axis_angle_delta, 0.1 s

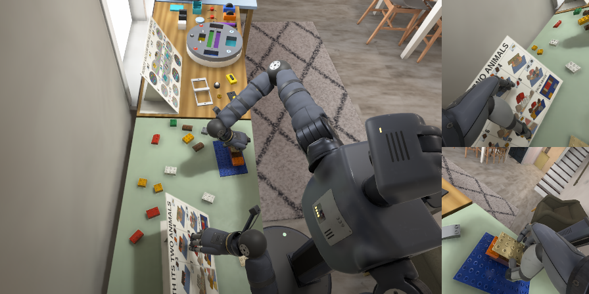R 206 -484 76, -1 -11 -99, -100 10 0, 27, tips 16 18 107, 16 75 108, 6 45 63, -10 42 56, -22 42 51. L 421 -60 202, 0 0 -100, -82 57 0, 96, tips 15 12 123, 21 -106 124, 4 -106 125, -13 -107 122, -28 -104 102. Base. Camera 533 179 1159, -20 -52 -83, -96 25 8

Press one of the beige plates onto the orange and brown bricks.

right position: -0.4 -2.0 -0.9; rotation: -0.37 -0.01 0.93 1.4; gripper: 1.1; thumb: 0.0 0.7 -0.1; index: 0.1 -0.6 -0.2; middle: 0.0 0.0 0.1; ring: 0.0 0.0 0.0; little: 0.0 0.0 0.0
left position: 0.0 0.0 0.1
base: 0.0 0.0 0.0
